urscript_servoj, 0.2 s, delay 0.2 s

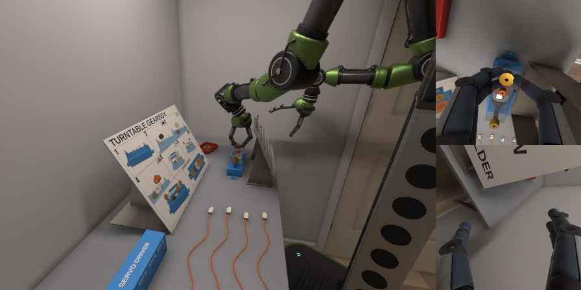R joints -15 -31 119 0 -83 0, 357 -147 172, 68 19 -71, 68 18 71, 126, tips 0 -75 146, 12 74 147, -12 74 147. L joints -17 15 63 33 -101 55, 465 40 82, 1 0 -100, -79 -62 0, 14, tips 0 15 145, 12 -17 147, -12 -15 146. Torso joints 827. Base. Camera -22 749 443, 61 -69 -39, -75 -66 1
servoj([-0.2625, -0.5474, 2.0854, 0.0033, -1.4511, -0.0003]) # right
rq_move(0) # right
set_thumb([0.000, -0.075, 0.146]) # right
set_index([0.012, 0.074, 0.147]) # right
set_middle([-0.012, 0.074, 0.147]) # right
servoj([-0.3019, 0.2587, 1.0961, 0.5675, -1.7571, 0.9541]) # left
rq_move(226) # left
set_thumb([0.000, 0.015, 0.145]) # left
set_index([0.012, -0.017, 0.147]) # left
set_middle([-0.012, -0.015, 0.146]) # left
set_torso([0.827])
set_base([0.000, 0.000, 0.0000])

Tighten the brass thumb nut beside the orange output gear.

servoj([-0.3758, 0.3596, 0.9513, 0.2579, -1.9617, 0.3913]) # left
rq_move(254) # left
set_thumb([0.000, 0.000, 0.139]) # left
set_index([0.012, -0.004, 0.142]) # left
set_middle([-0.012, -0.006, 0.143]) # left
set_base([0.000, 0.000, -0.0001])
